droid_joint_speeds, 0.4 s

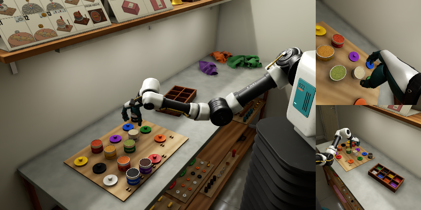R joints 47 6 65 -19 -80 38, 645 -352 124, 0 0 -100, 74 -67 0, 66, tips 15 6 125, 23 87 125, 6 87 126, -10 40 66, -22 39 60. Torso joints 350. Base. Camera 631 676 792, -9 -86 -50, -99 11 -1

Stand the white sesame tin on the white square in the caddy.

[-0.13, 0.00, -0.26, -0.03, 0.39, 0.13, 0.31, 0.000, 0.000, 0.000, 0.000, 0.000, 0.000, 0.000, 0.000, 0.000, 0.000, 0.000, 0.000, 0.000, 0.000, 0.000, 0.000, 0.000, 0.000, 0.000]
